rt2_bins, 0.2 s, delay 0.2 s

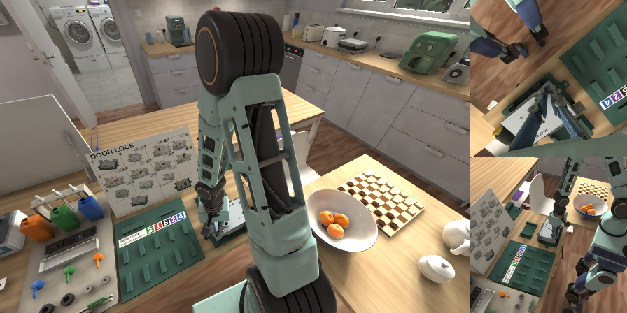R 321 47 78, 0 0 -100, 31 95 1, 9. Base. Camera -4 104 772, 67 -27 -69, -37 -93 0

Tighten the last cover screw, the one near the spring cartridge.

0 127 128 128 127 128 43 255 128 128 128
